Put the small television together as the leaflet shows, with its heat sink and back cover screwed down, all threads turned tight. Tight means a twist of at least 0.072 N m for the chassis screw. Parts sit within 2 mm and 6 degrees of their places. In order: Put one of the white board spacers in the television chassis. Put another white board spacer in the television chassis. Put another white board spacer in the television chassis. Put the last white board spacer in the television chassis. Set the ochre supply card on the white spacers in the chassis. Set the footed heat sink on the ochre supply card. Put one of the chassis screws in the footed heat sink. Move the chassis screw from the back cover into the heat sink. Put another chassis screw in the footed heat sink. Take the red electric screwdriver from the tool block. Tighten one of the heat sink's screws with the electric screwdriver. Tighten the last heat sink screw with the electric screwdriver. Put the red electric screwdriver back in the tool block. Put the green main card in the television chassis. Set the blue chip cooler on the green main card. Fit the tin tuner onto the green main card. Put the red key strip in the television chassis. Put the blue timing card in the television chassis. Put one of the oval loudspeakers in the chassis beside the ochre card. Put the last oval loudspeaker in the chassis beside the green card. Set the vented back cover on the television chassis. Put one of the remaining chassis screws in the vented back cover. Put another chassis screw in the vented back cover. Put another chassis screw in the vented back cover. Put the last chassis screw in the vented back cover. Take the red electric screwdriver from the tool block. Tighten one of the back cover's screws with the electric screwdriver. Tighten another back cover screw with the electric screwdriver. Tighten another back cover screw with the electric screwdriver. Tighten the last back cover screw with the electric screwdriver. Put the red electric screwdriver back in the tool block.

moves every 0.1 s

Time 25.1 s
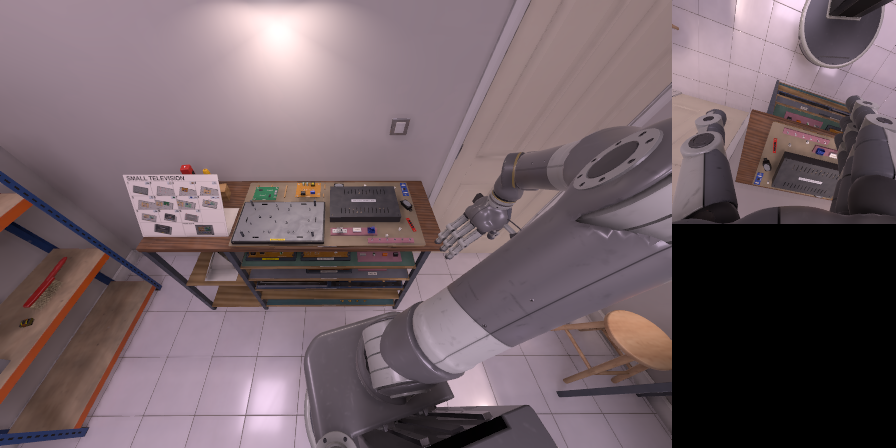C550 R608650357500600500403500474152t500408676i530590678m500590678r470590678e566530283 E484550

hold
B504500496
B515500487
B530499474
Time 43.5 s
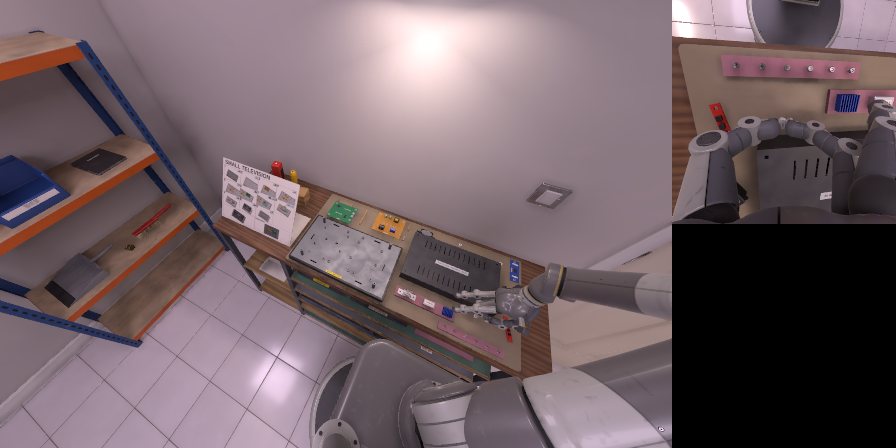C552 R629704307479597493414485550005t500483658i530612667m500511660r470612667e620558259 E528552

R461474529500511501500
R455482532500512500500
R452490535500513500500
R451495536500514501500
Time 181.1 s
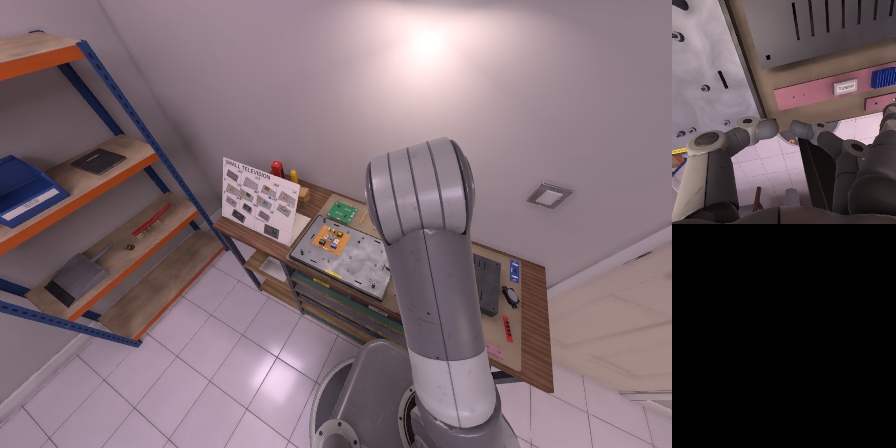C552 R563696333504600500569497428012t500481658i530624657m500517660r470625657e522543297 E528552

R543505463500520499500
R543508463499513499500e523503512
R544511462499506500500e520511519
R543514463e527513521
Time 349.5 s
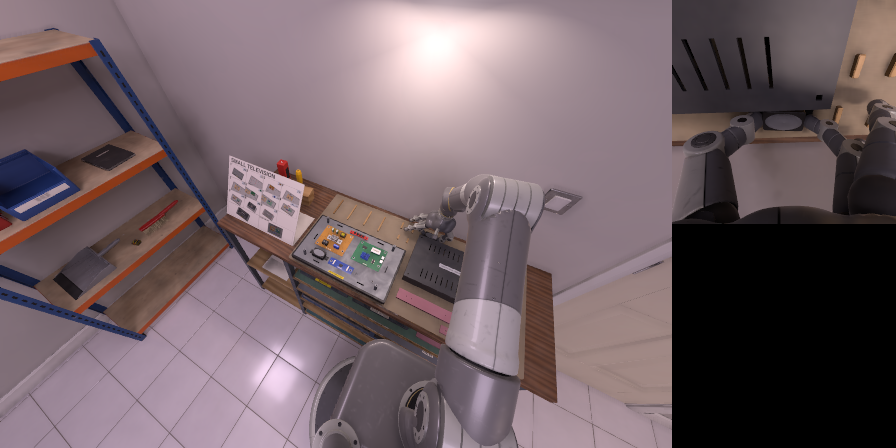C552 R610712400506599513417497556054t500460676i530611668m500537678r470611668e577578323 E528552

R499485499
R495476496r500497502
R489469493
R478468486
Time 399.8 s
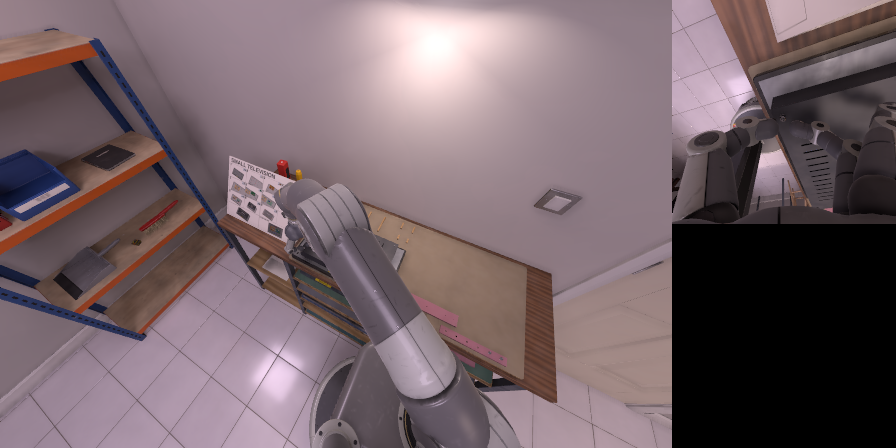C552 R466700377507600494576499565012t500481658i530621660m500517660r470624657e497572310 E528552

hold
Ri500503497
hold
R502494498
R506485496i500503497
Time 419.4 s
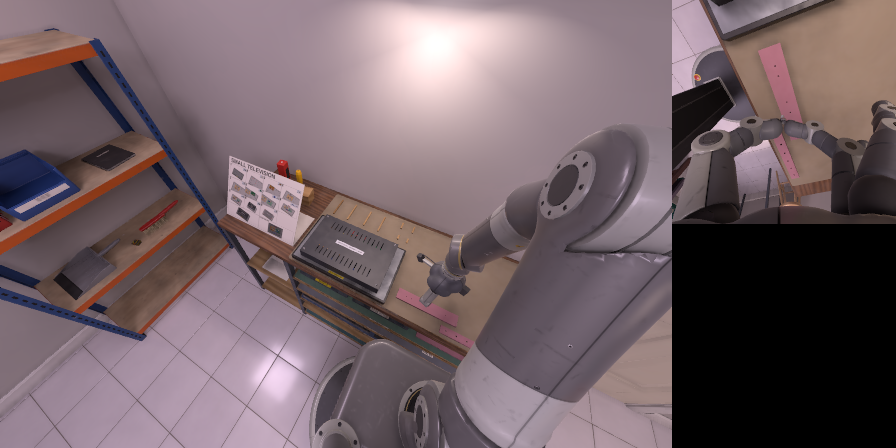C552 R578688323502600500576498565001t500486658i530616664m500510660r470614665e557531282 E528552

R440504511
R443507513
R449509516
R456510517
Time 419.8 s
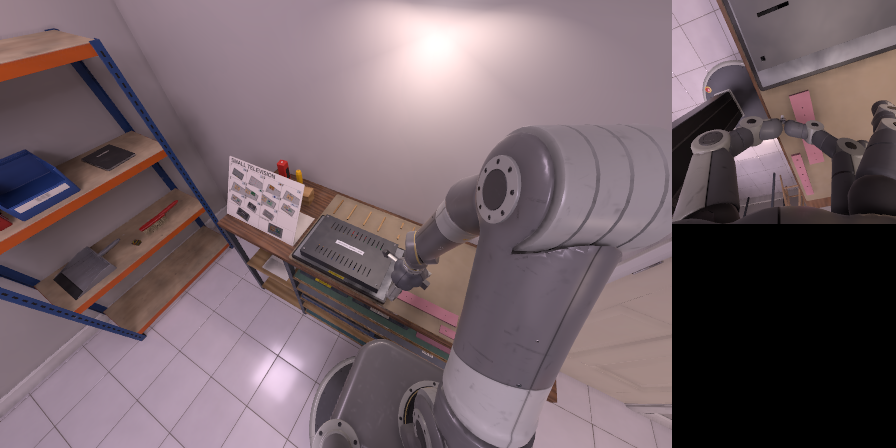C552 R553691329502600501576498564001t500486658i530616664m500510660r470614665e544533286 E528552

R464510517
R472509515
R479507513
R487505508
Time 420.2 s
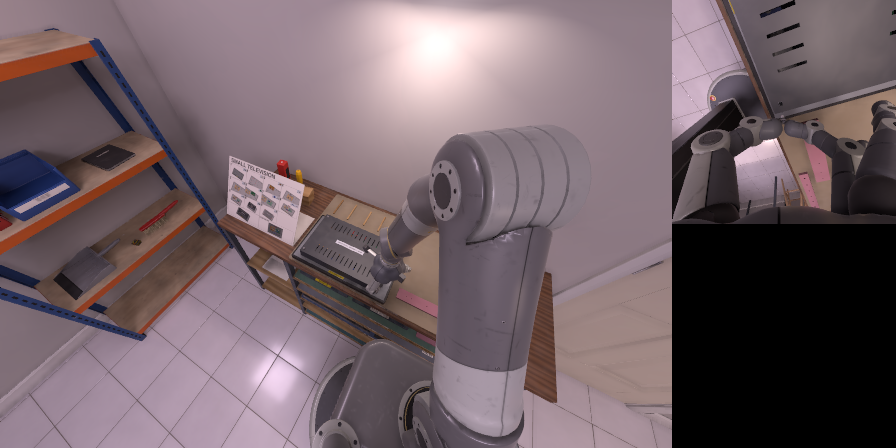C552 R540695336502600501576498565001t500486658i530616664m500510660r470614665e536537292 E528552

R495502503
hold
hold
hold
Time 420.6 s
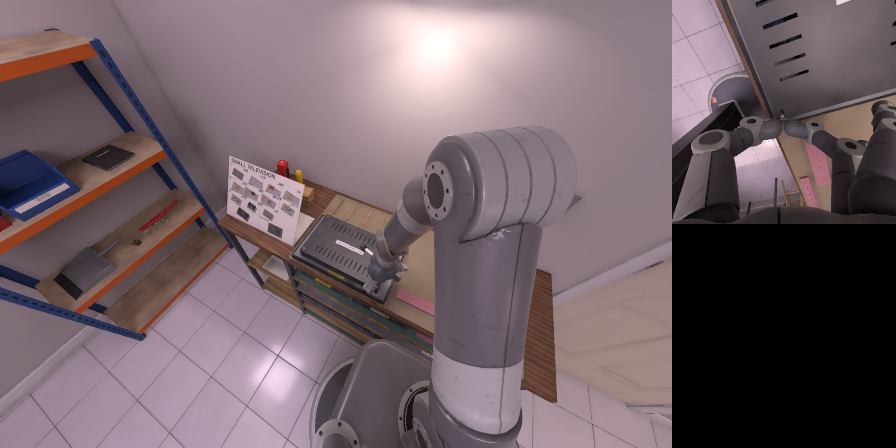C552 R538696336502600501576498565001t500486658i530616664m500510660r470614665e536538293 E528552

hold
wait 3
R500505499502500498500
R500509499503500497500
R499508499503499497500
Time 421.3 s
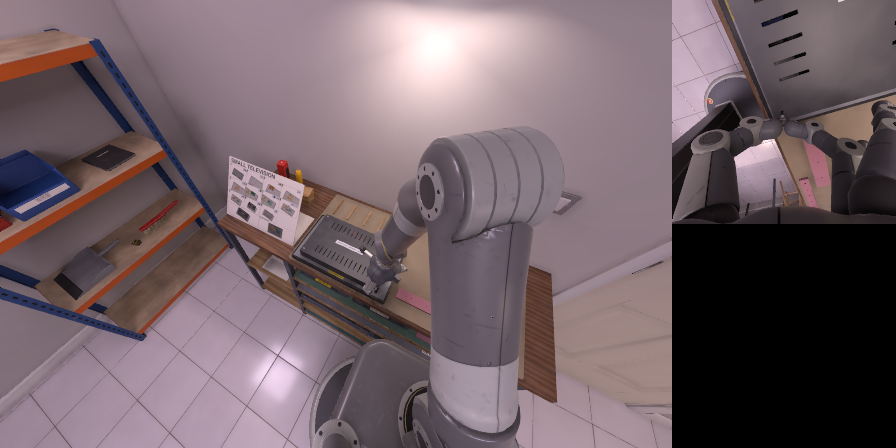C552 R538698336504600503576495565001t500486658i530616664m500510660r470614664e534539294 E528552

R500506499
R500505499501500499500
R500504500
R500504499
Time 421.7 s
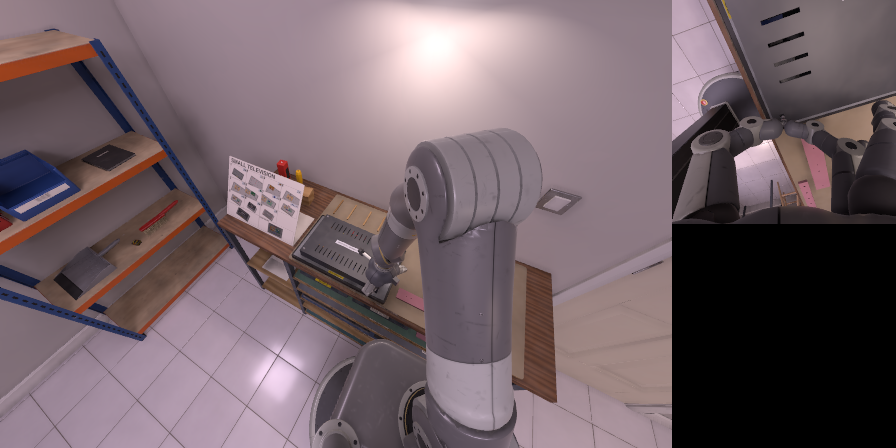C552 R538700336506600505576492565001t500486657i530616664m500511660r470614664e531540295 E528552

R500505499
hold
hold
R500500500
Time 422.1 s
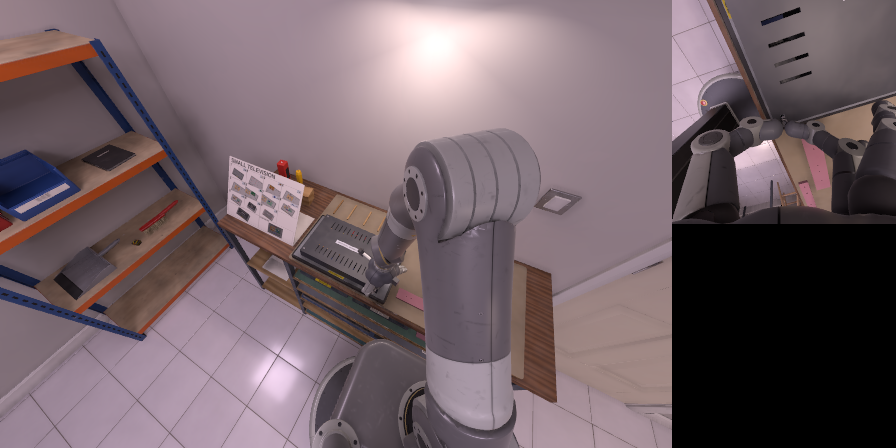C552 R538700336506600506576492565002t500486657i530616664m500511659r470614664e531540295 E528552

R501497500
R501494500
R500492499
R500492500
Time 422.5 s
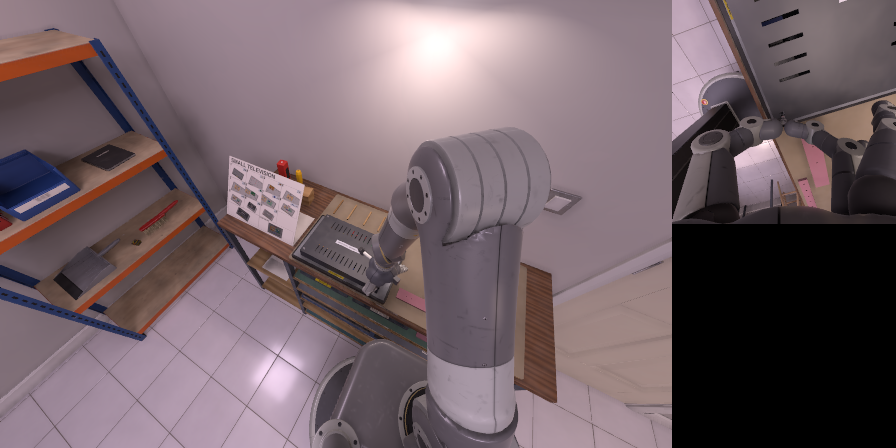C552 R538698336506600505576492565001t500486658i530616664m500511660r470614664e531538293 E528552

R500492501
R500495500
hold
R500500500
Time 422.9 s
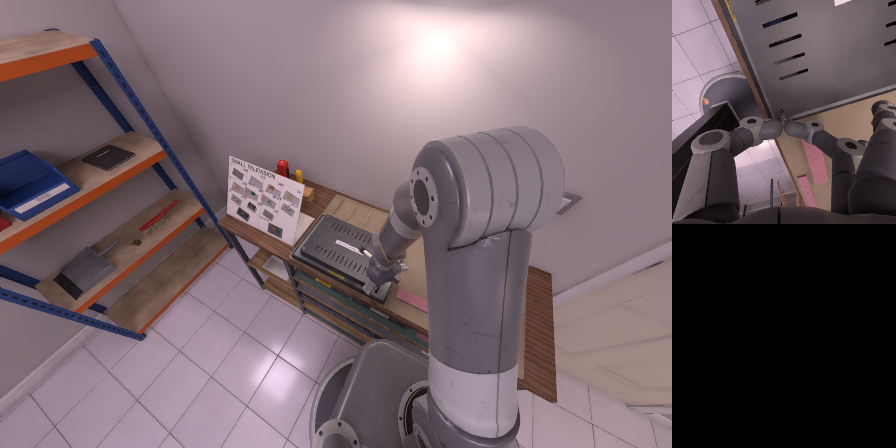C552 R538696336506600505576492565001t500486658i530616664m500511660r470614664e532537291 E528552

hold
hold
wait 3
R500505500502500504500
R500510499503500508500
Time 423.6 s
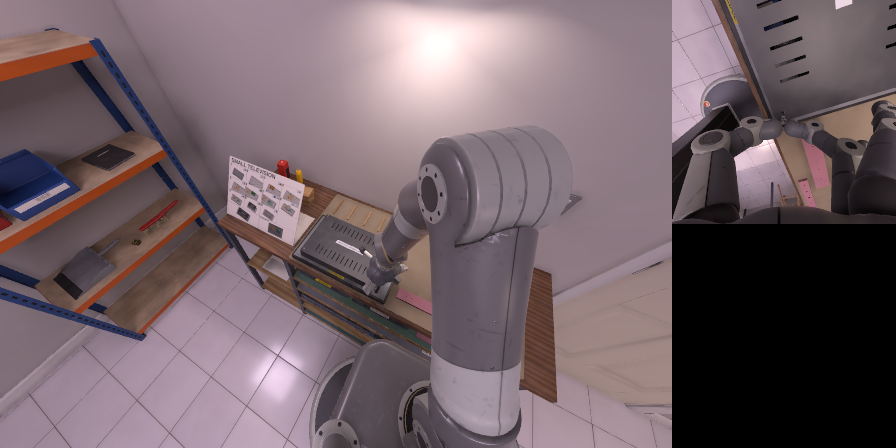C552 R538697336502600507576494565001t500486658i530616664m500511660r470614664e534537292 E528552

R503509499502500507500
R502506499502500505500
R499505500
R500504500
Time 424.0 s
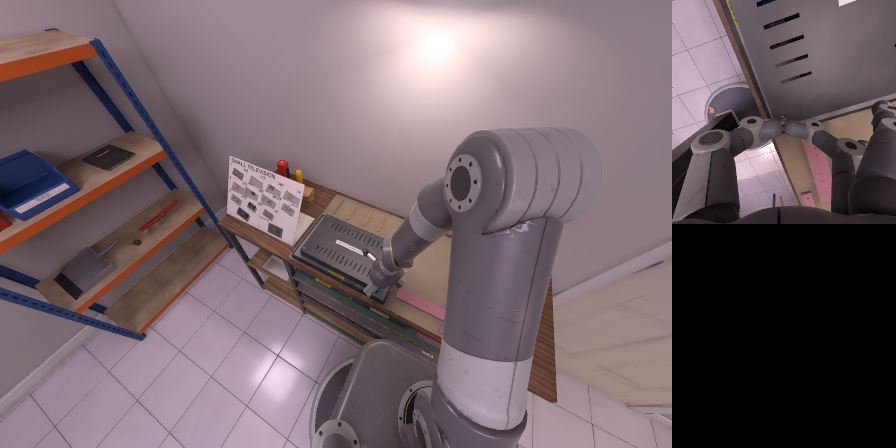C552 R538700336496600509576497565001t500486658i530616664m500511660r470614664e543538295 E528552

R500503500500500501500
R500503500
hold
hold
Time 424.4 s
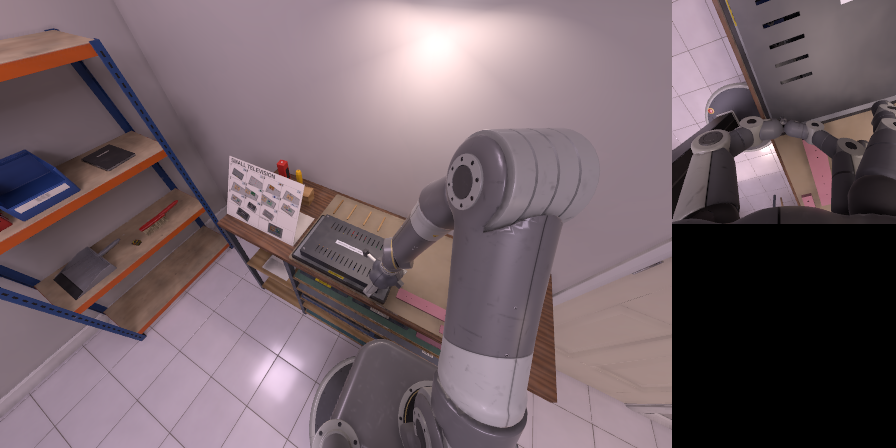C552 R538701336495599509576498565001t500486658i530616664m500511660r470614664e544539297 E528552

hold
hold
Rt500501500m500498499
Rt500500501m500499500
Rt500498500m500502500
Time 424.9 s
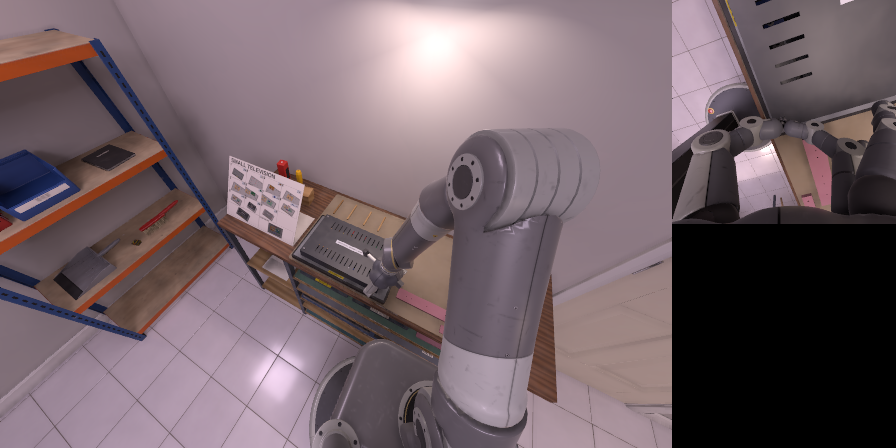C552 R538701336495599509576498565001t500486658i530616664m500510660r470614664e544539297 E528552

Rt500497500m500503500
Rt500495499i500501499m500507500r500501499
Ri500505496m500505500r500506496
Ri500507495r500507495
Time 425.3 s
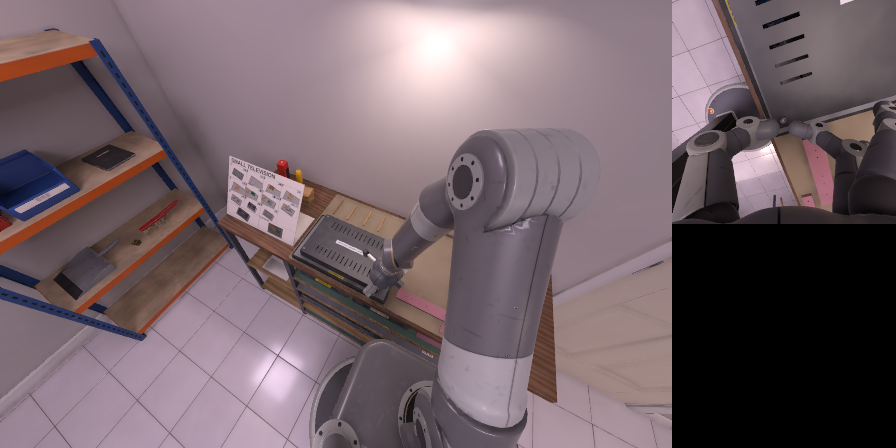C552 R538701336495599509576498565011t500482657i530618662m500516660r470618662e544539297 E528552

Rt500499500i500507495r500507495
Ri500504496r500505496
Ri500502498
hold
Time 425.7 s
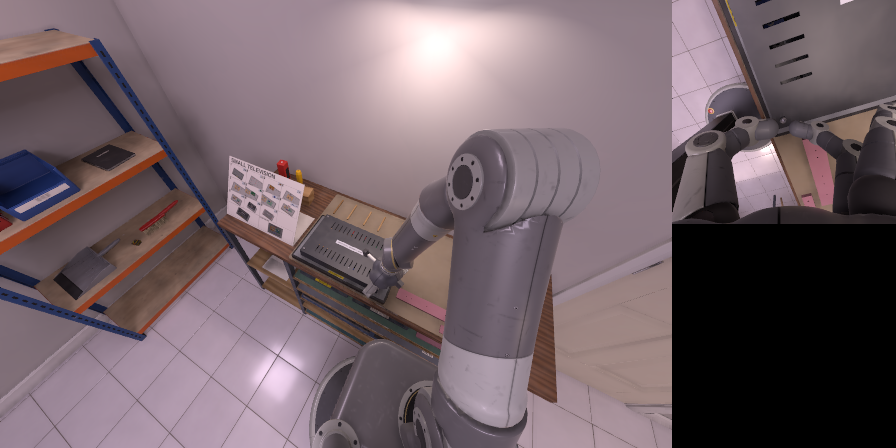C552 R538701336495599509576498565012t500481657i530621660m500516660r470624658e544539297 E528552

R500499499i500505496r500501499
R500497499
R500496500i500503497
hold
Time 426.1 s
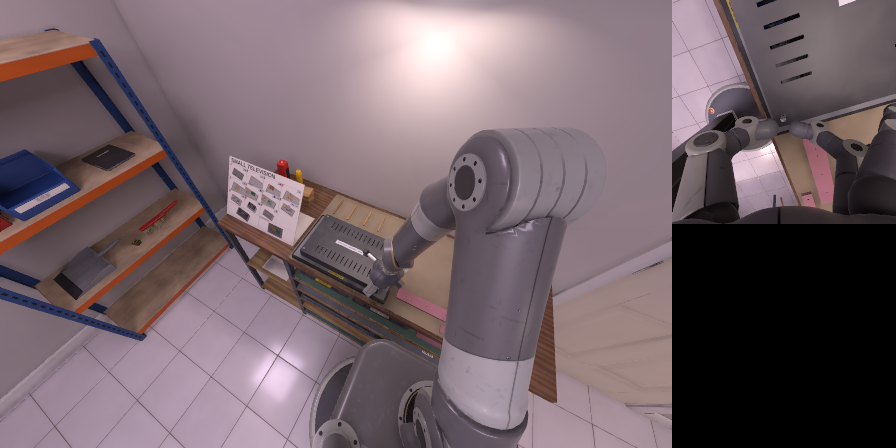C552 R538700336495599509576497565012t500481658i530625657m500516660r470624657e544539296 E528552

R500499500
hold
hold
R501488500
R502474500
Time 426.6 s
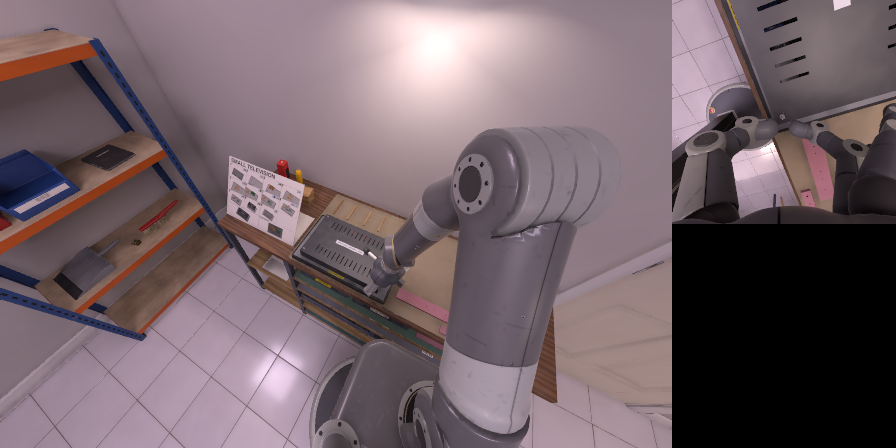C552 R538698336495599509576498565012t500481658i530625657m500516660r470624657e544537293 E528552

R503462498
R505455497499500500500
R506448497
R507443497498500499500
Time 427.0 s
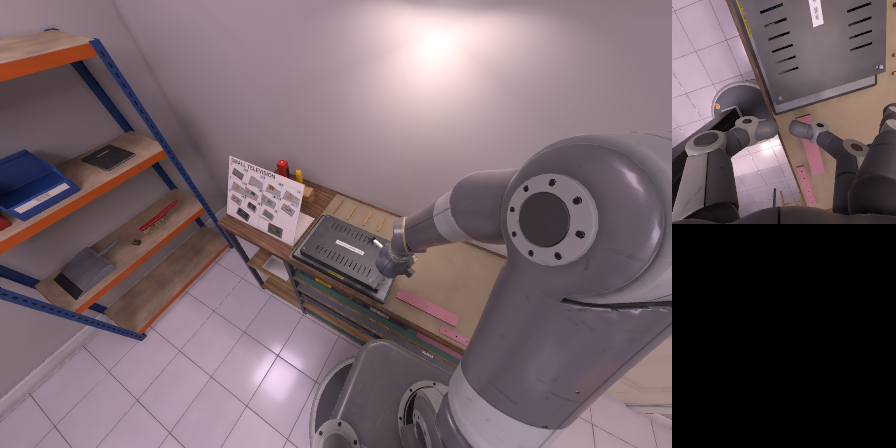C552 R541675335495599509576498565012t500481658i530625657m500516660r470624657e544527274 E528552

R508441497
R509441497
R512442497498500499500
R518444497
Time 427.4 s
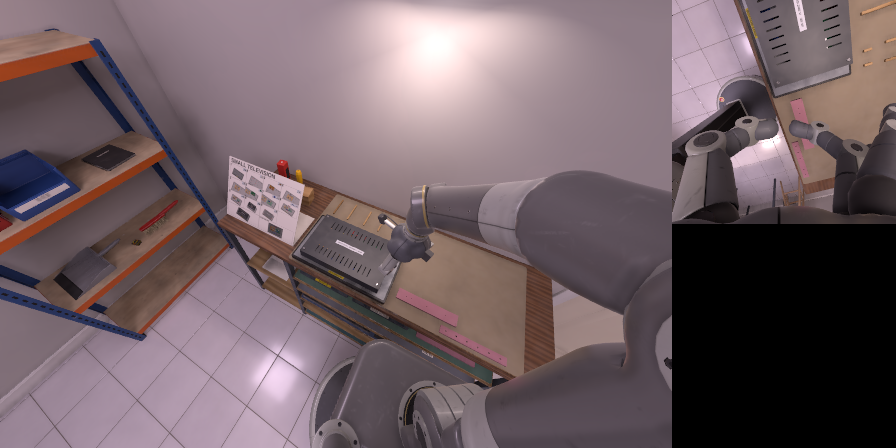C552 R545649333497600508576498565012t500481658i530625657m500516660r470624657e546522251 E528552

R528450497498500499500
R539457497
R548469497497500499500
R555481496
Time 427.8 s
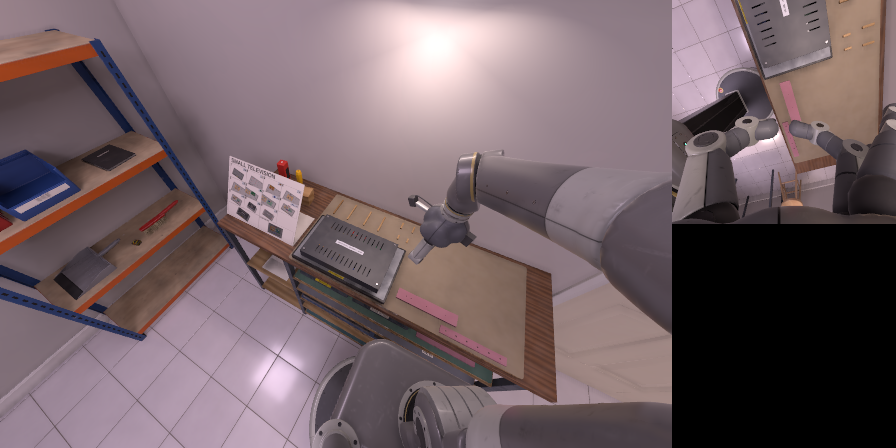C552 R560633332497600506576498565012t500481658i530625657m500516660r470624657e548521240 E528552

R559492496
R560497493498500499500
R559499488
R558501483498500499500
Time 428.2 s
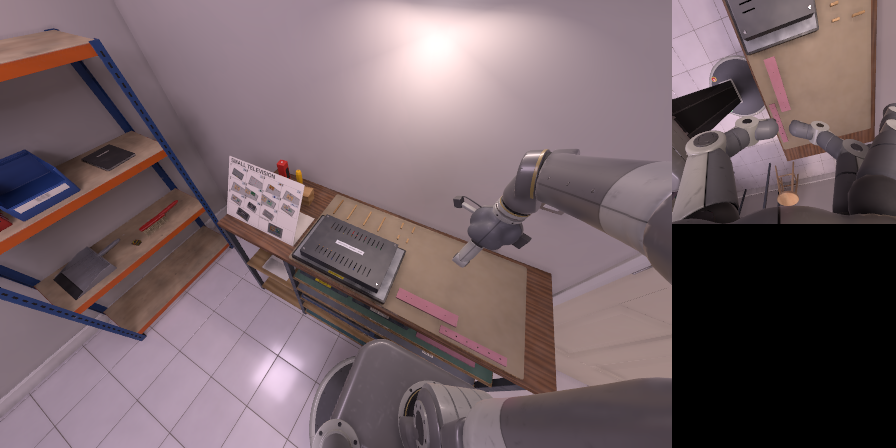C552 R589631327497600504576500565012t500481658i530625657m500516660r470624657e550521243 E528552

R556500478
R552500472499500498500
R548500466499500498500
R545500462
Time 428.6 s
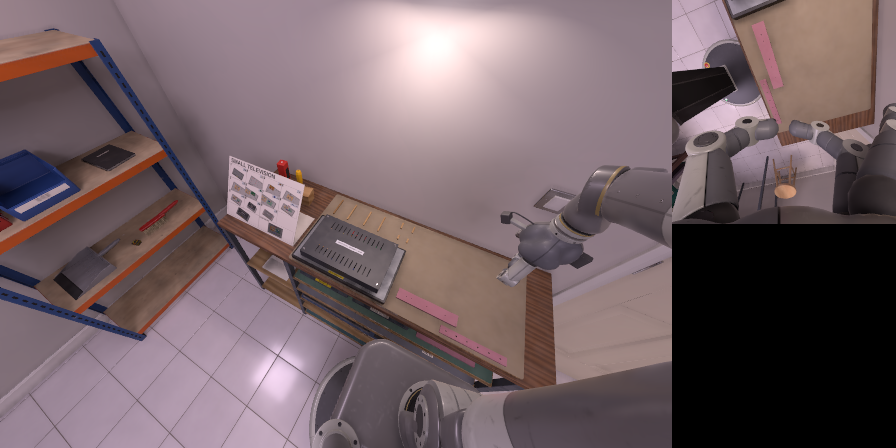C552 R612631313498600502576500565012t500481658i530625657m500516660r470624657e552521245 E528552

R543502461499501499500
R542504461498501499500
R538507466498500499500
R534511472
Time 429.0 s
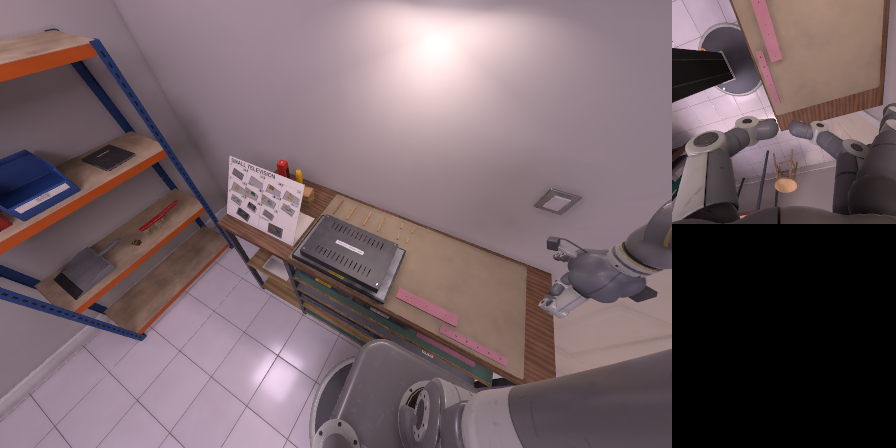C552 R629634297499600501576500565012t500481658i530625657m500516660r470624657e555522247 E528552

R529514480
R524515486499500498500e509503520
R513510493e504502513
R503503499
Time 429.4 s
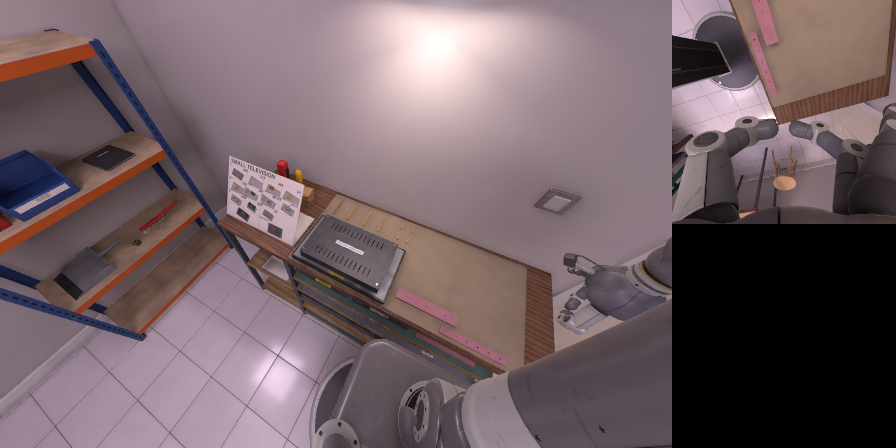C552 R638639292500600500576500565012t500481658i530625657m500516660r470624657e559523254 E528552

hold
hold
hold
B499500504
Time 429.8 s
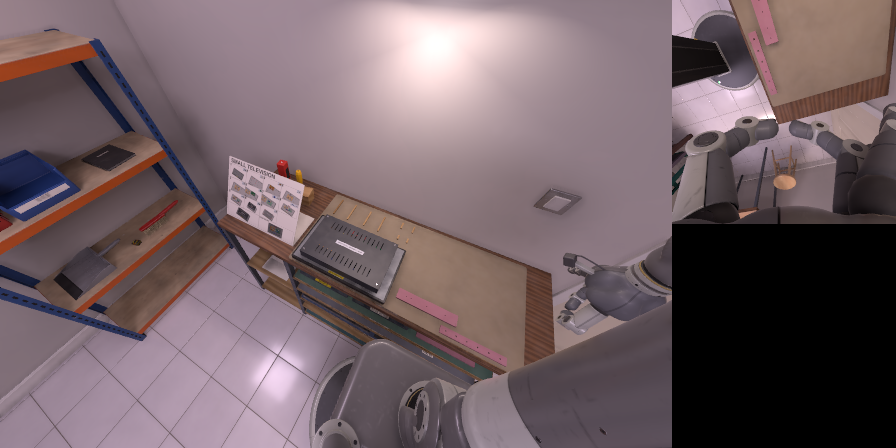C552 R638639292500600500576500565012t500481658i530625657m500516660r470624657e559523254 E528552

B498500510
B497500517
B496500524
B495500532
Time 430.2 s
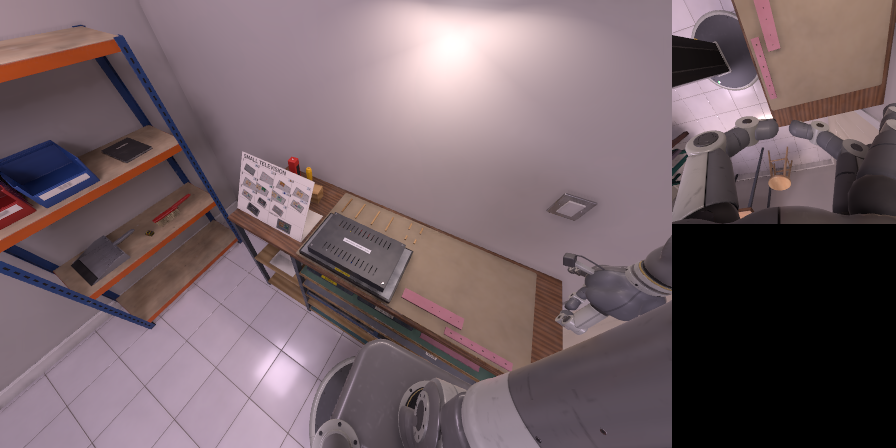C552 R638639292500600500576500565012t500481658i530625657m500516660r470624657e559523254 E528552

R499500501 B494500538
B492500544
B491500549
B490500555
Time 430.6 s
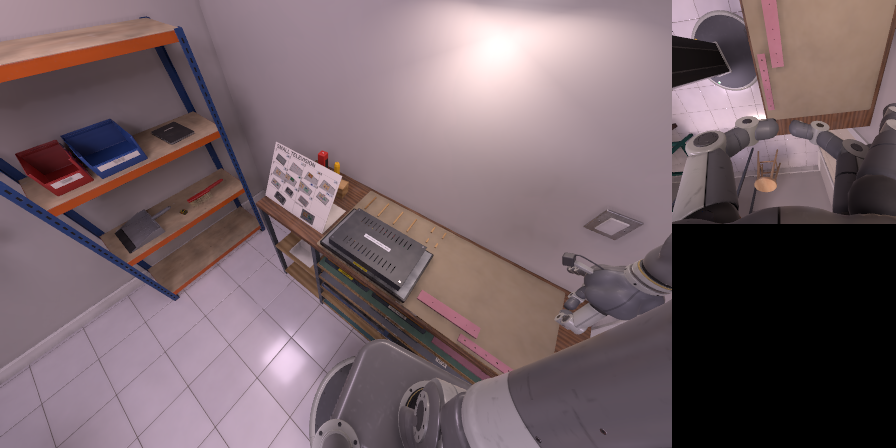C552 R638639292500600500576500565012t500481658i530625657m500516660r470624657e559523254 E528552

B489499561
B489499565
B488499568
B487499572
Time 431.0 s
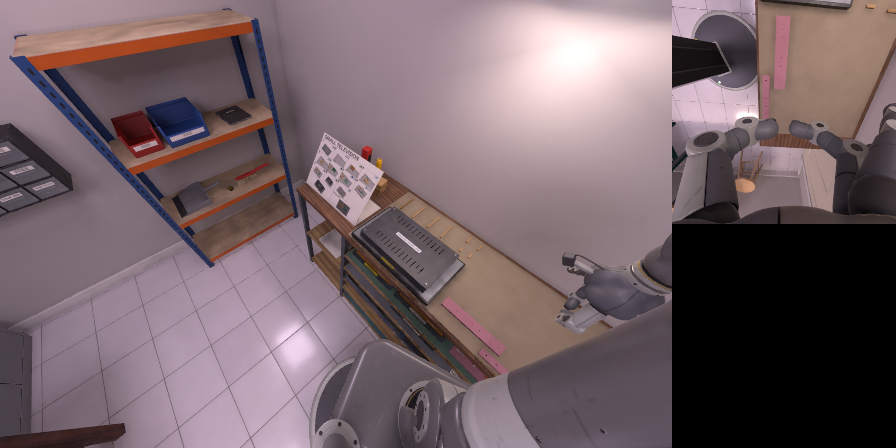C552 R638639292500600500576500565012t500481658i530625657m500516660r470624657e560523254 E528552

R500500500 B487499576
B487499578
B486499580
B485499581
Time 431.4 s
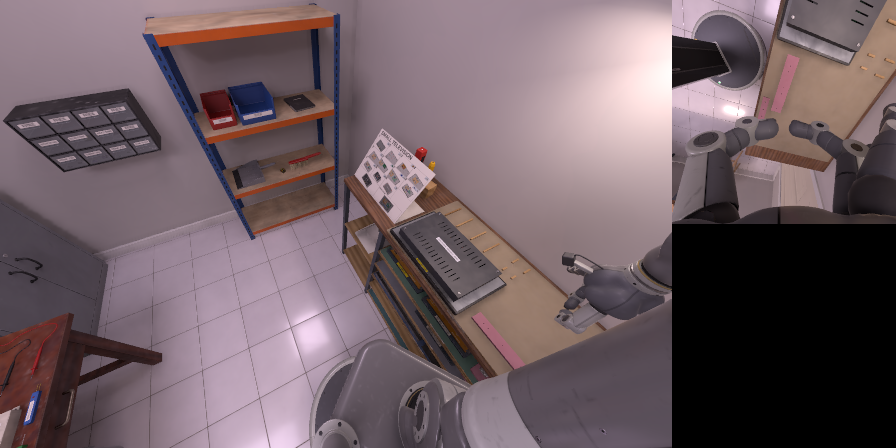C552 R638639292500600500576500565012t500481658i530625657m500516660r470624657e560523254 E528552

B485499583
B485499583
B486499582
R500500500 B486499581
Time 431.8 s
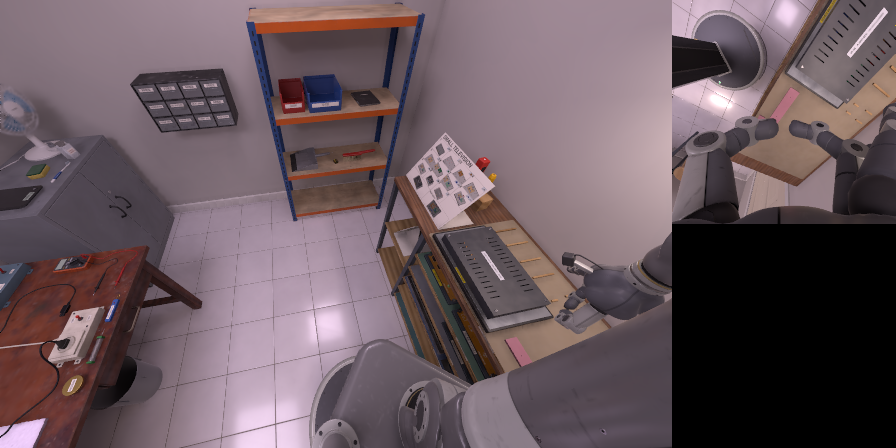C552 R638639292500600500576500565012t500481658i530625657m500516660r470624657e560523254 E528552

B486499580
B486499578
B487499574
B488499571
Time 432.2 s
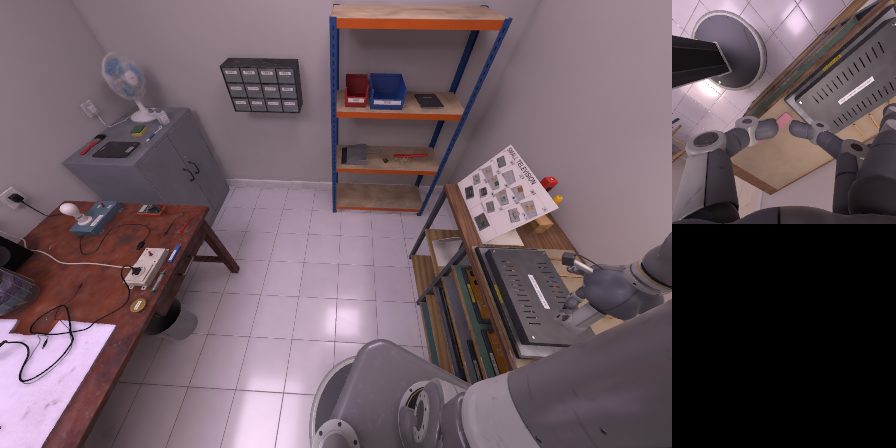C552 R638639292501600500576500565012t500481658i530625657m500516660r470624657e560523254 E528552

B488499566
B489499562
R500500499 B490499557
B491499552
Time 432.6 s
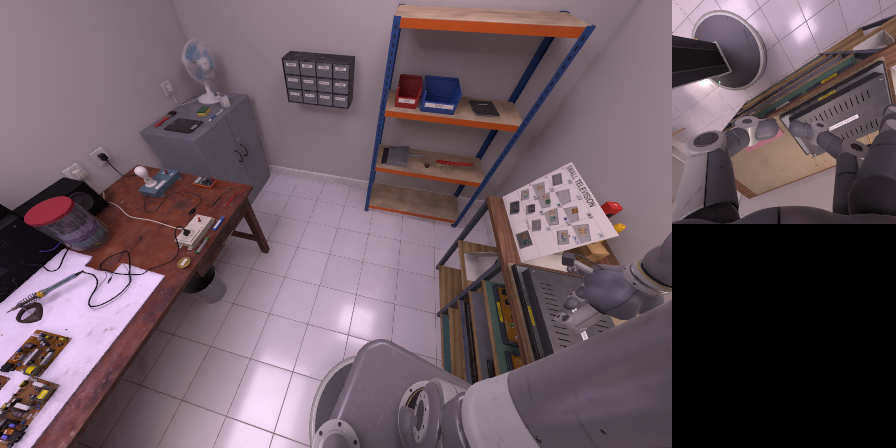C552 R638639292501600500576500565012t500481658i530625657m500516660r470624657e560523254 E528552

B492499547
B493499541
B494499534
B495499527
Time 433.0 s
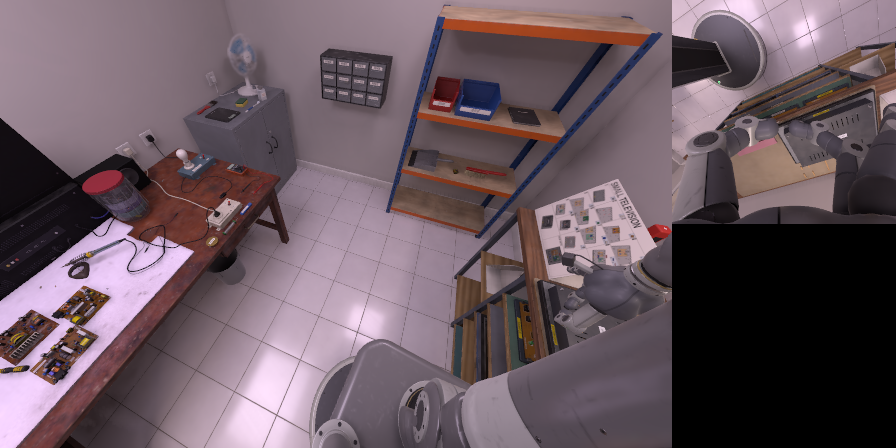C552 R638639292501600500576500565012t500481658i530625657m500516660r470624657e559523254 E528552

R501500499 B496499521
B497499514
B499499507
B502499502
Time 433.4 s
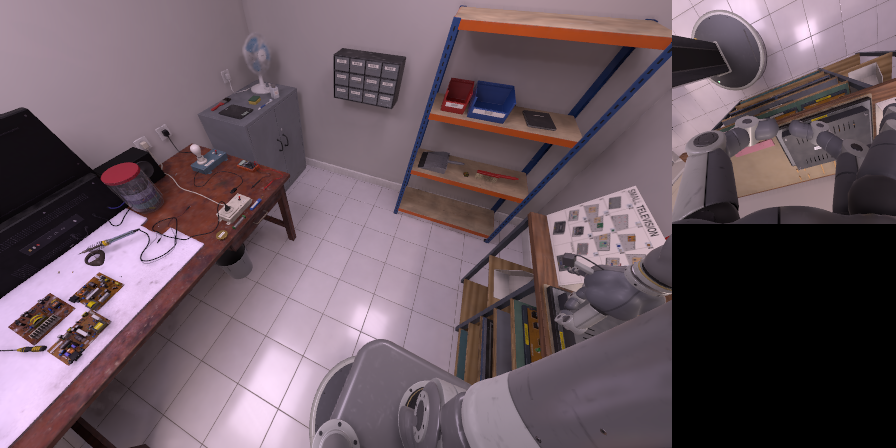C552 R638639292501600500576500565012t500481658i530625657m500516660r470624657e559523254 E528552

B509499500
B517499500
B525500503
B532500505
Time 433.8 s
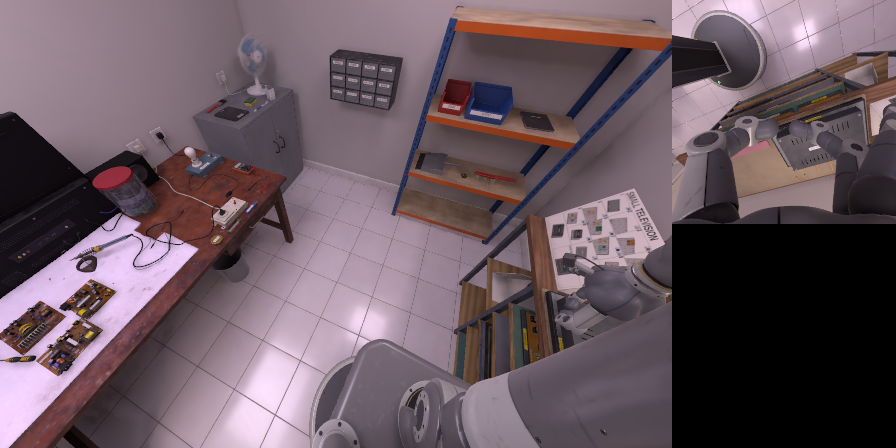C552 R638639292501600500576500565012t500481658i530625657m500516660r470624657e558523253 E528552

B539500504
B546500503
B552500503
B557500503
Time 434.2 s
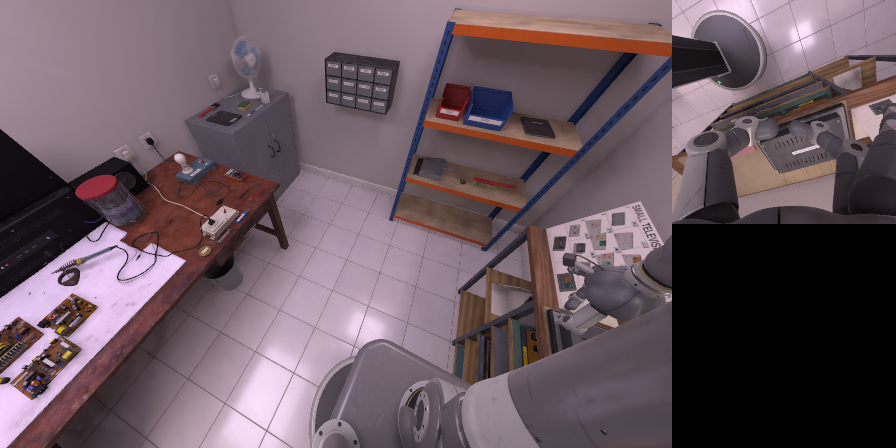C552 R638639292501600500576500565012t500481658i530625657m500516660r470624657e557523251 E528552

B562500503
B565501503
B568501503
B569501501
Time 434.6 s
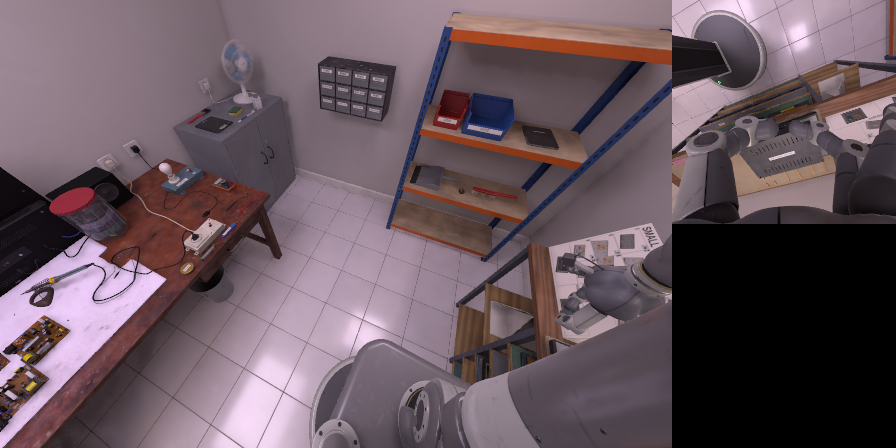C552 R638639292501600500576500565012t500481658i530625657m500516660r470624657e557523251 E528552

B569500500
B569500500
B568500500
B565501500
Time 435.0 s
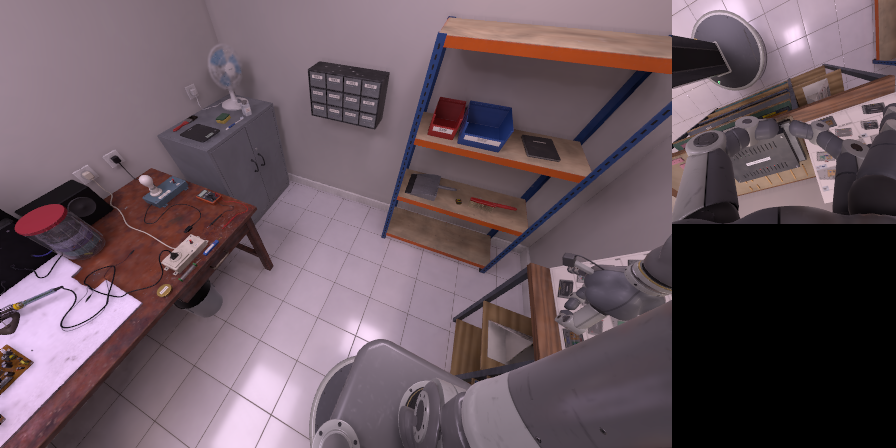C552 R638639292500600500576500565012t500481658i530625657m500516660r470624657e557523251 E528552

B562500500
B557500499
B552500500
B546500501
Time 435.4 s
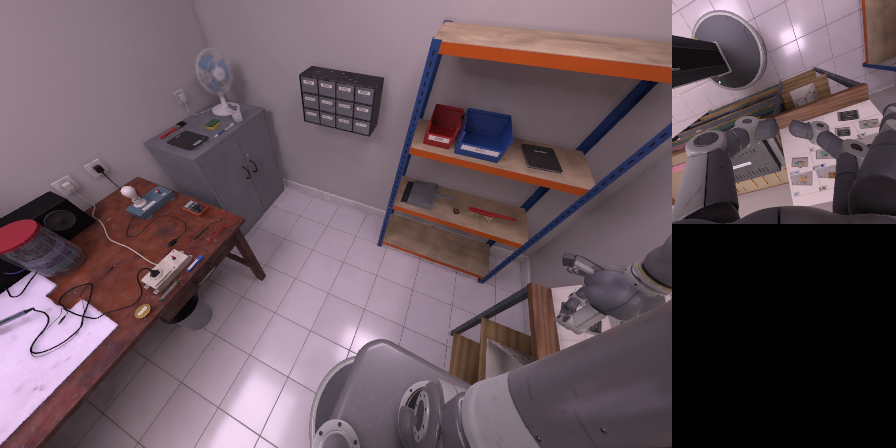C552 R638639292500600500576500565012t500481658i530625657m500516660r470624657e557523252 E528552

B540500500
B533500500
B525500500
B517500500
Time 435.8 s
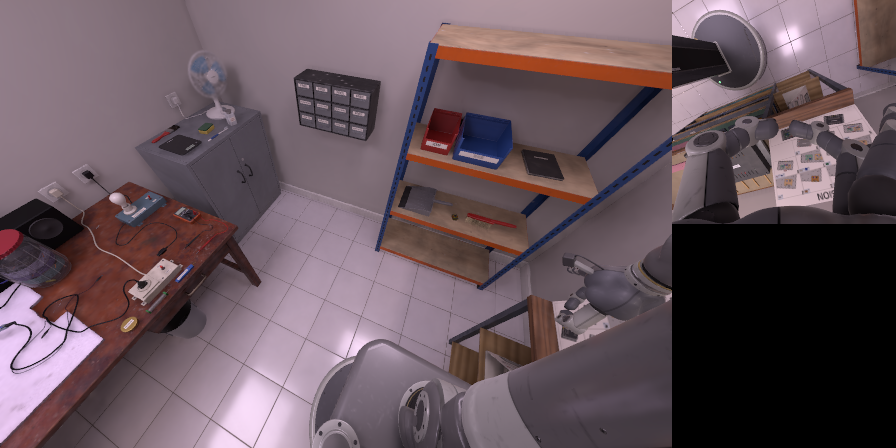C552 R638639292500600500576500565012t500481658i530625657m500516660r470624657e558523253 E528552

B509500499
B503500497
B500500492
B501500485
